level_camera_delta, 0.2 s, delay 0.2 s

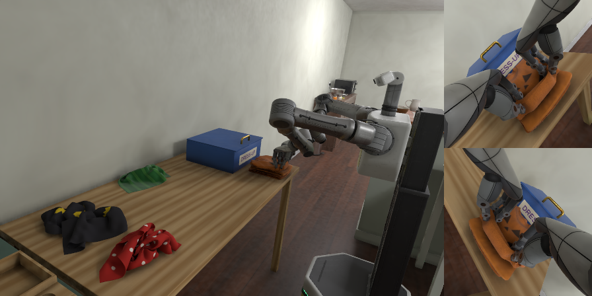R 418 574 1635, -7 100 4, -99 -7 8, 0, tips 17 42 135, 26 56 136, 8 58 135, -11 51 131. L 364 574 1538, -7 100 4, 66 8 -75, 1, tips 17 -41 135, 26 -58 136, 4 -58 137, -11 -52 132. Base. Camera 1426, 2 31 95, 100 -7 0

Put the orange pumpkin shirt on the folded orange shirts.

R504510497501500503500t506544475i492472486m498488494r500500500 L504511496501500503499t506456476i494526487m501517491r500501500 B500500500
